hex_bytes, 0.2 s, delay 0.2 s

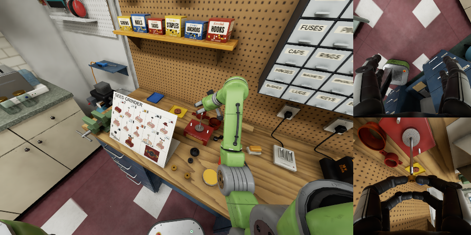R 136 421 501, -26 79 55, -90 0 -43, 13, tips 18 -15 131, 18 14 130, -18 6 130, -18 -6 130. L -677 544 -2, 0 100 0, -25 0 97, 126, tips 18 74 147, 18 -74 147, -18 -74 147, -18 74 147. Base. Head -6 44. Camera 643, 0 70 71, 100 0 0

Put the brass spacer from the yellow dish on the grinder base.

8357FF8328037367FDFFF800800800800800800800800800800800800800800800800800800000800800800800800800800800800800800800800800800800800
